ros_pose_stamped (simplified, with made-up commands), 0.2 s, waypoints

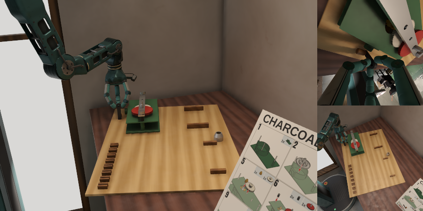R 368 184 70, -6 -49 -87, -11 -86 49, 14, tips 0 -7 152, 18 10 152, -17 10 152. Base. Camera 241 -1107 562, 21 91 -37, 97 -25 -5
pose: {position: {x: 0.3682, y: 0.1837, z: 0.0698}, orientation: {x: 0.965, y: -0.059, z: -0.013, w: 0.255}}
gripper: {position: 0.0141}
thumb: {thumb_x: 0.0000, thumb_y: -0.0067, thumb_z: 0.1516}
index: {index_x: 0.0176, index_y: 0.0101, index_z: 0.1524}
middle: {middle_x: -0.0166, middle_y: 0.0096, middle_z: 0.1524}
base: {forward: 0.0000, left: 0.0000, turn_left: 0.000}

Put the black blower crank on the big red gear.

pose: {position: {x: 0.3682, y: 0.1838, z: 0.0727}, orientation: {x: 0.965, y: -0.059, z: -0.013, w: 0.255}}
gripper: {position: 0.0000}
thumb: {thumb_x: 0.0000, thumb_y: 0.0044, thumb_z: 0.1456}
index: {index_x: 0.0006, index_y: 0.0001, index_z: 0.1434}
middle: {middle_x: 0.0004, middle_y: -0.0004, middle_z: 0.1434}
